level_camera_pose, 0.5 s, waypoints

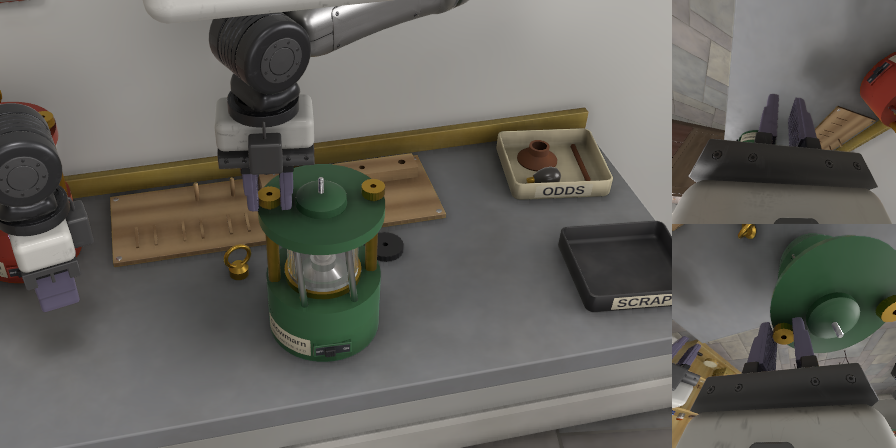R -73 584 734, 0 100 0, 100 0 7, 23. L -295 655 662, 0 100 1, -41 -1 91, 16. Base. Camera 786, 0 65 76, 100 0 0
R482646434500600500600500507023 L426664415500600501459499591016 B500500500

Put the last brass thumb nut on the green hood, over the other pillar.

R482646433499600500549501413017
